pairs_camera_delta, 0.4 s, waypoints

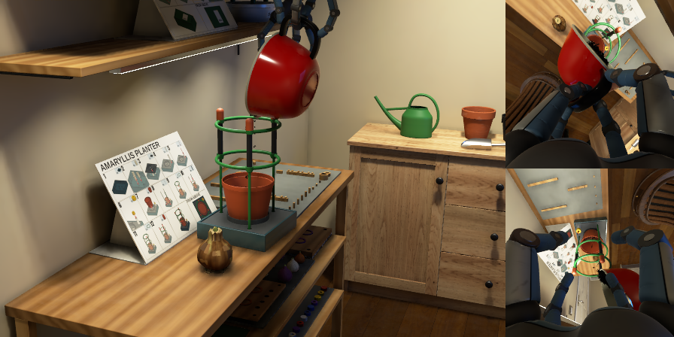R 102 -341 2095, -14 99 7, 23 10 -97, 109, tips 0 -65 179, 64 0 179, 0 64 179, -64 0 179. L 121 -382 1779, -23 89 40, -86 -37 34, 96, tips 0 50 177, 6 0 177, 0 -67 178, -6 0 177. Base. Camera 775, 0 -96 -29

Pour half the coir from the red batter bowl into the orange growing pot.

R: position x=+0 y=+0 z=+0 rotation rx=+0.1 ry=+0.0 rz=+0.0 grip=+1 thumb thumb_x=+0 thumb_y=+1 thumb_z=+0 index index_x=+0 index_y=+0 index_z=+0 middle middle_x=+0 middle_y=+0 middle_z=+0 ring ring_x=+0 ring_y=+0 ring_z=+0 | L: position x=-5 y=-7 z=+1 rotation rx=-0.4 ry=+0.3 rz=-0.7 grip=-14 thumb thumb_x=+0 thumb_y=-37 thumb_z=-17 index index_x=-49 index_y=+0 index_z=-52 middle middle_x=+0 middle_y=+65 middle_z=-30 ring ring_x=+49 ring_y=+0 ring_z=-51 | base forward=+0 left=+0 turn_left=+0.0
